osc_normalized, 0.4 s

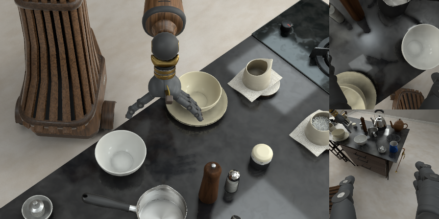R 688 -267 1118, 29 75 -60, 95 -32 5, 126, tips 0 -75 145, 23 74 147, 0 74 147, -23 74 147. L 561 481 891, 36 3 -93, 12 -99 1, 126, tips 0 102 125, 23 -102 128, 0 -102 128, -23 -102 128. Camera 1468 511 2202, -58 -2 -81, -6 100 2

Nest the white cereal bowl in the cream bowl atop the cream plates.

[-0.003, -0.003, 0.004, 0.000, 0.000, 0.000, -1.00, 0.000, 0.000, 0.000, 0.000, 0.000, 0.000, 0.000, 0.000, 0.000, 0.000, 0.000, 0.000, 0.316, -0.475, -0.106, 0.005, -0.049, -0.077, -1.00, 0.000, 0.000, 0.000, 0.000, 0.000, 0.000, 0.000, 0.000, 0.000, 0.000, 0.000, 0.000]
